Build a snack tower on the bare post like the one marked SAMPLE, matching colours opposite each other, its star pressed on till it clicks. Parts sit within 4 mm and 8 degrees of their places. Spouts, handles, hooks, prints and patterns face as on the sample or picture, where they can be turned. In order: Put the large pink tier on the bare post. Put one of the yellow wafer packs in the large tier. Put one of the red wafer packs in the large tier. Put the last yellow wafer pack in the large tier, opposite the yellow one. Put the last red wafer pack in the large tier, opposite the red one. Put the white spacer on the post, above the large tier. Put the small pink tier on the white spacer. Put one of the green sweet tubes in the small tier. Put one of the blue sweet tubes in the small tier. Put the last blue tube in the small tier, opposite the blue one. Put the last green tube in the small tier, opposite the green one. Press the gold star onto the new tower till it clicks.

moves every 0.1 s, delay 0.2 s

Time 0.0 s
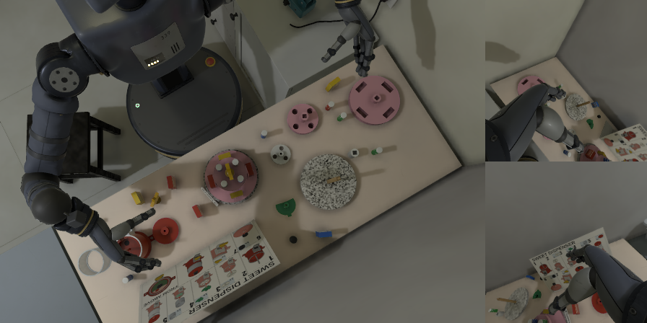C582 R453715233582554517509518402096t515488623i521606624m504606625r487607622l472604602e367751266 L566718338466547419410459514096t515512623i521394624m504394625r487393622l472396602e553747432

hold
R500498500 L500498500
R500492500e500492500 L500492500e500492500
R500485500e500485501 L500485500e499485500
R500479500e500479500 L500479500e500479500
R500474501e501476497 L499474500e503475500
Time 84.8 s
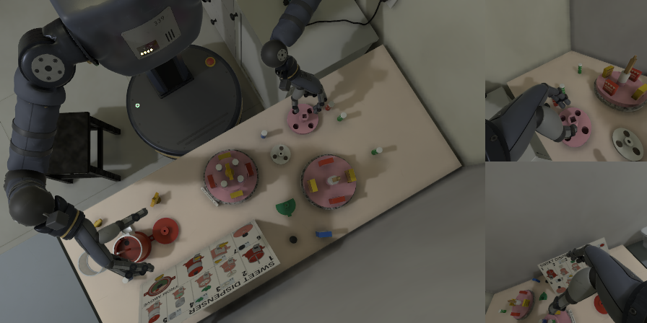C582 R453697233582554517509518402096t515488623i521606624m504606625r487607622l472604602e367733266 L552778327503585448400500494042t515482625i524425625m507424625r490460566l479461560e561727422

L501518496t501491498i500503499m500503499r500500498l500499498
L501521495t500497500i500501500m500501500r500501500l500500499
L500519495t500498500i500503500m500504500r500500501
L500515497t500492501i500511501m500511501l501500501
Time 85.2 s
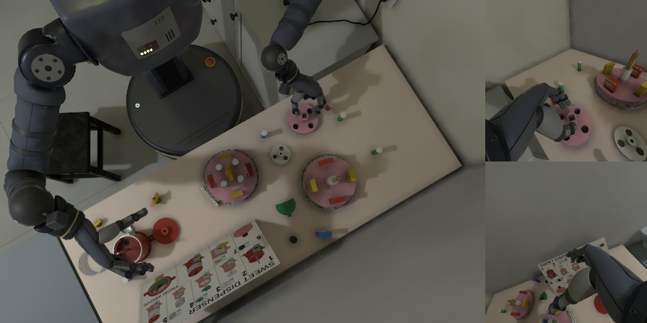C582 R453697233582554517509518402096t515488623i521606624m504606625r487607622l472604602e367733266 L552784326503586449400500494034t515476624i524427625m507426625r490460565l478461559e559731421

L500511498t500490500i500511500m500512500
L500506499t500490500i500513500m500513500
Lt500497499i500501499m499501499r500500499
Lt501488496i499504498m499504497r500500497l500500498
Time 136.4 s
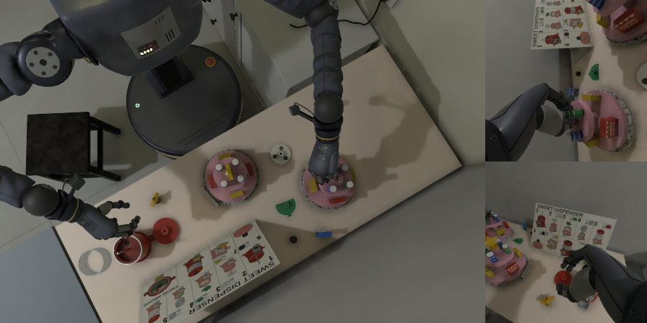C582 R428750247546585525554496416030t515524624i524569625m507569625r490540566l479539559e325686291 L564763277548584474546501589011t515467624i524441625m506441625r490458556l478458551e557742386

hold
hold
hold
L500502500
L500504500
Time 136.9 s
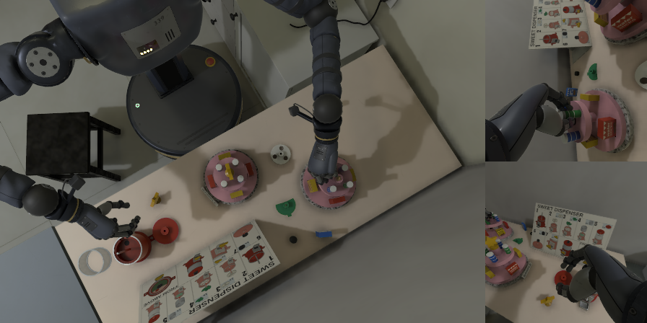C582 R428750247546585525554496416030t515524624i524569625m507569625r490540566l479539559e325686291 L564764277547584474546501589011t515467624i524441625m506441625r490458556l478458551e557743386

L500506500500499500500
L500506500
hold
hold
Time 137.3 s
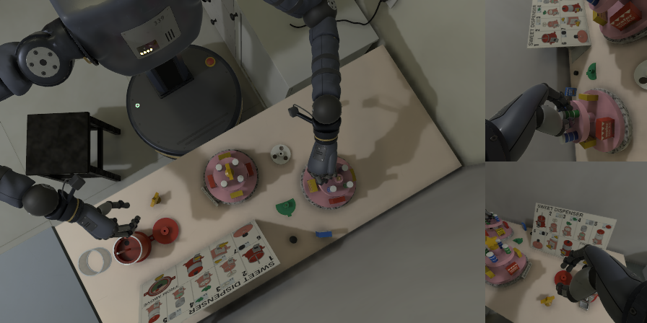C582 R428750247546585525554496416030t515524624i524569625m507569625r490540566l479539559e325686291 L564766277548584474545501589011t515467624i524441625m506441625r490458556l478458551e556744387

hold
Lt500496499i500502499m500502499
Lt501500500i500500501m500501500
Lt500502500i500498500m500498500
Lt500503500i500497500m500497500
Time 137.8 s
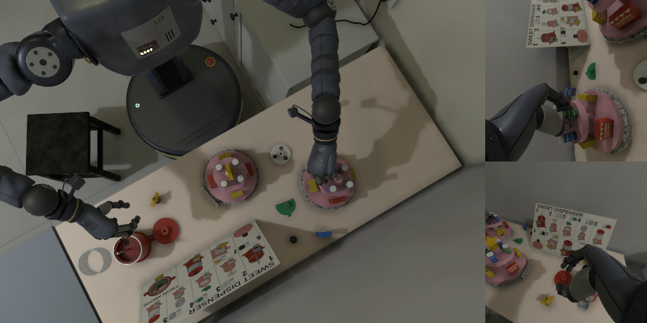C582 R428750247546585525554496416030t515524624i524569625m507569625r490540566l479539559e325686291 L564767277548584474545501589012t515467624i524441625m506440625r490458556l478458551e556744387

Lt500503500i500496500m500496500
Lt500507500i500492500m500492500r500501502l500501501
Li500493500r500501504l501503503
Lt500504500r500501503l501502505
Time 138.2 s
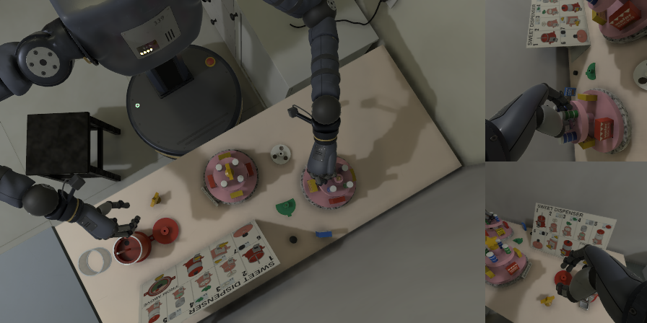C582 R428750247546585525554496416030t515524624i524569625m507569625r490540566l479539559e325686291 L564767277548584474545501589019t515471624i524437626m506437625r490458556l478458551e556744387

Lt500501500r500501506l500501503
Ll500500502
R493500502 L500494500r500501505l500500502
R482500506e492493517 L501484500r500500502
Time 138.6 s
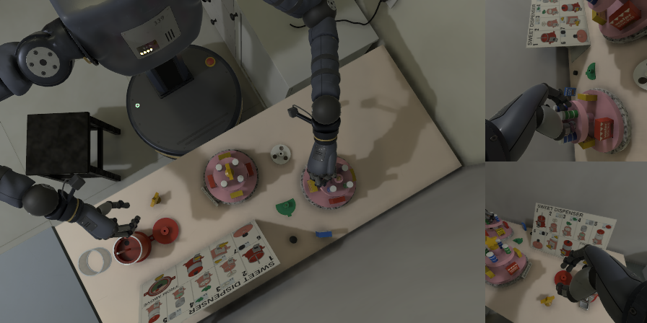C582 R428750247546585525554496416030t515524624i524569625m507569625r490540566l479539559e325686291 L564767277548584474545501589030t515476624i524431625m506431625r490459561l478461555e556744387

R471500509e488485527 L494474499r500500502l501500502
R462499511e487483535 L482468498500502500500l501500502
R457500512 L471467498500506500500m501500500
R458500512 L462467498500512499500l500500502
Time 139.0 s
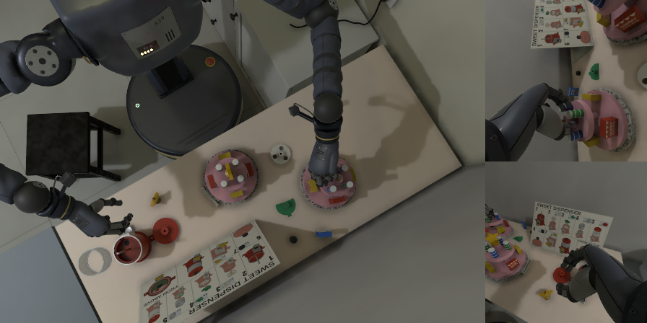C582 R419750249546585525553496416030t515524624i524569625m507569625r490540566l479539559e321681302 L562759277548584474546502589030t515476624i524431625m506431625r490460566l478461558e558741384

R464500511 L457469497500515499500t500496500i500502500m500502500l500500501
R473500508 L454472497500516500500t501492498i499504499m500504499r500500498l500500499
R484500505 L452476497500517500500t500497500i500502500m500502500r500500499l501500500
R494500502 L451480496500517500500t500502500i500499500m500499500
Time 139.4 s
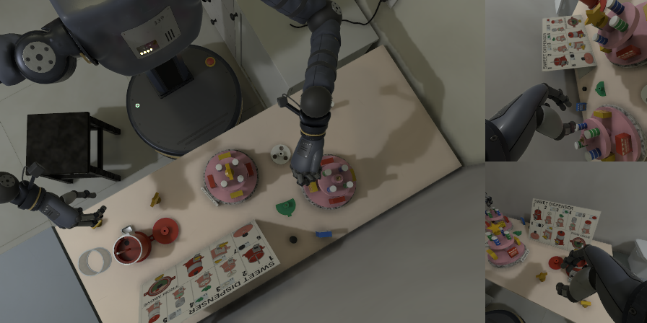C582 R402750254546585525553496415030t515524624i524569625m507569625r490540566l479539559e317680318 L545745275543583466561501579027t515474624i524432625m506432625r490460566l478461559e559738376

L450484496499516499500m500499501r500500501l500500501
L448488496499516500500i500499500m500499500e489502473
R500500500 L447491496500517500500e487503472
L447495496500517500500
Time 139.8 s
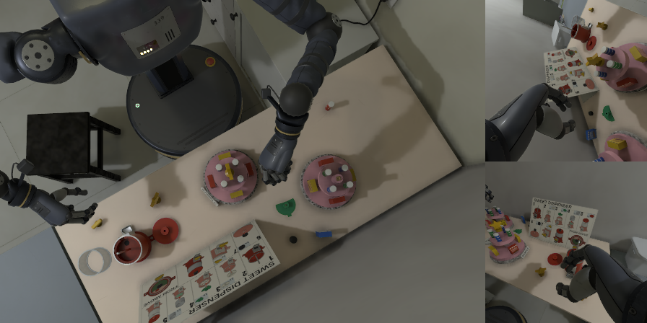C582 R399750255546585525553496416030t515524624i524569625m507569625r490540566l479539559e316680319 L523737273534583455579501562026t515474624i524432625m506432626r490460566l479461559e556737366

L447499496499516500500
L447504495499516500500
L448508495499516500500
L449512495499516500500
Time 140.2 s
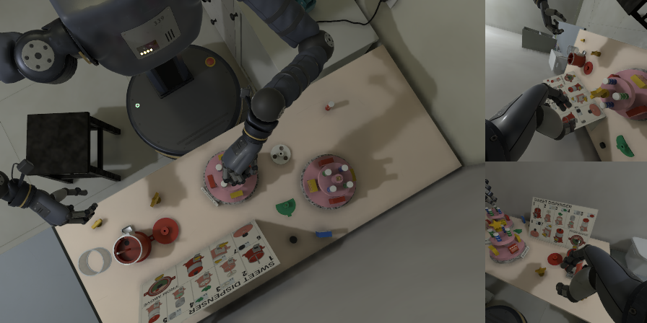C582 R399750255546585525553496416030t515524624i524569625m507569625r490540566l479539559e316680319 L499735271522582448591501540027t515474624i524432625m506432625r490460566l478461560e550738354

L450516495499517500500
L451519495500517500500
L453523494500516500500
L454527494499516500500
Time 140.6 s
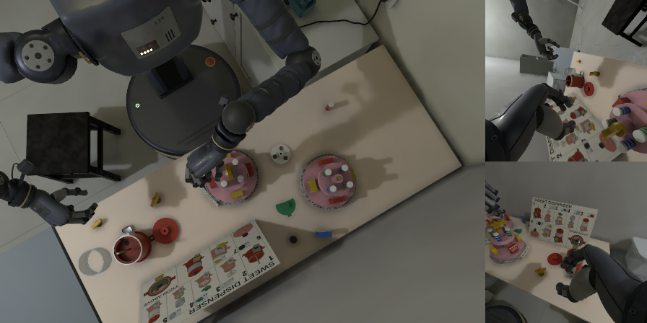C582 R399750255546585525553496416030t515524624i524569625m507569625r490540566l479539559e316680319 L479740269511581443598500520027t515474624i524432625m506432625r490460566l478461560e543740347

L456530494499517500500e474512490
L459532494499517500500
L462536493499516501500
L465539492499516501500
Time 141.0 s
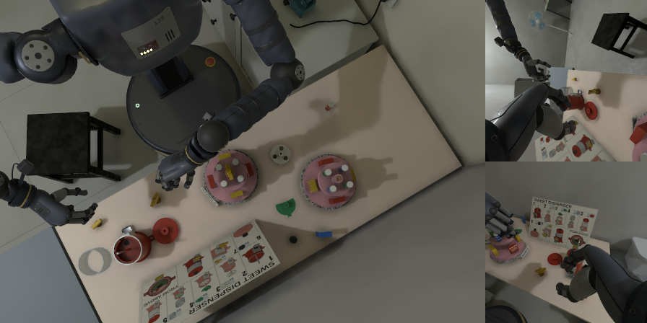C582 R399750255546585525553496416030t515524624i524569625m507569625r490540566l479539559e316680319 L455753266495581442600500491027t515474624i524432625m506432625r490460566l478461560e529745340

L470540493499515500500
L476538493499513500500
L484533494499509501500e490499494
L490526495e498495494
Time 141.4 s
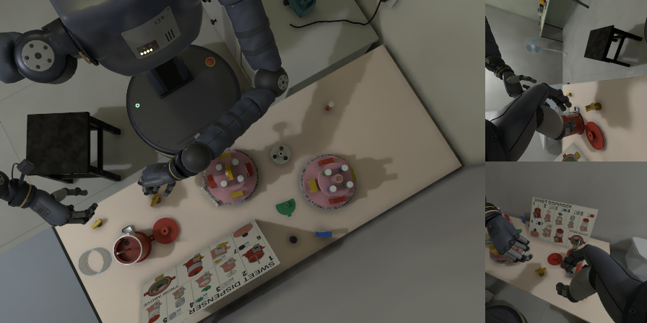C582 R399750255546585525553496416030t515524624i524569625m507569625r490540566l479539559e316680319 L440770263482581444595500469027t515474624i524432625m506432625r490460566l478461560e520748337

L496517496500501500500e501495495
Le501497497
hold
hold
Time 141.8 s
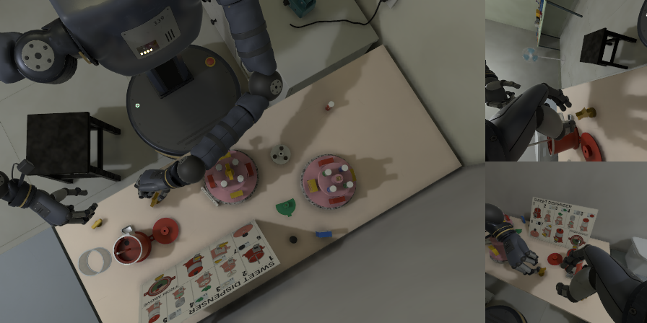C582 R399750255546585525553496416030t515524624i524569625m507569625r490540566l479539559e316680319 L436780260478580444593500463027t515474624i524432625m506432625r490460566l478461560e519746335

hold
hold
L498514498t500498500i500502500m500502500e500497498
L496527496t500494499m500503499r500500499l501500499e500494495
L497527495t500497500i500503500m500503500r500500499l501500500e499494494
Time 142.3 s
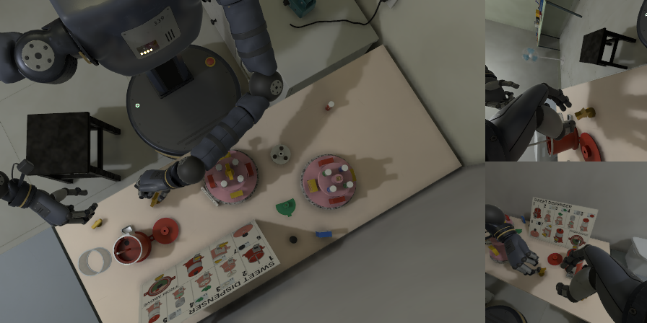C582 R399750255546585525553496416030t515524624i524569625m507569625r490540566l479539559e316680319 L436780260478580444593500463027t515474624i524432625m506432625r490460566l478461560e519746335

L499520495t500497500i500504500m500504500r501500500e499495494
L500511497t500495499i500503499m500503499r500499500e499496496
Lt502480494i499510497m499509497r500500498l500500498
Lt500499500i500501500m500501500r499500500l499500500
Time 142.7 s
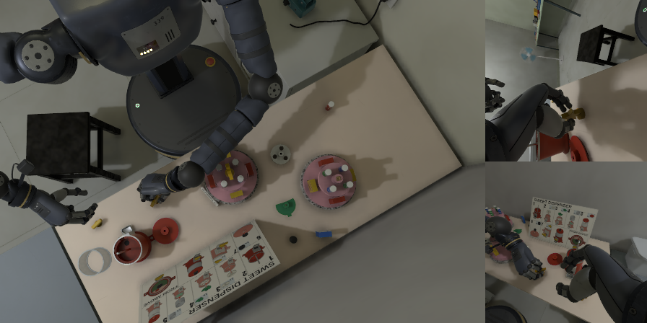C582 R399750255546585525553496416030t515524624i524569625m507569625r490540566l479539559e316680319 L435791258478580445593500463018t515470624i524436625m506437625r491460566l479461559e519743332

Lt501494498i499504499m500504499r500500498l500500499
Lt502483493i498510497m500509496r500500497l501499498
L500499500t504471486i498515494m499514493
L500489500t503473487r500500497l501499497e506491495
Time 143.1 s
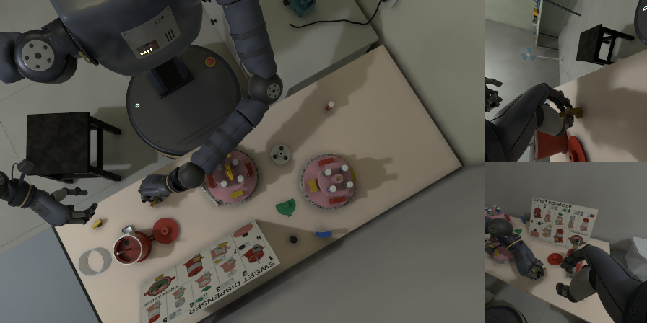C582 R399750255546585525553496416030t515524624i524569625m507569625r490540566l479539559e316680319 L435791258478580444593500463007t516463622i523440624m506440624r490460564l478461558e519743332

L500478500t503473487i498516494m499514494r500500497e512482491
L500477500t503473486i497517493m500515493l500500498e511483492
L500481500r500500497l500500498e507489495
L500489501t503472486i497516494m499515493l500500498
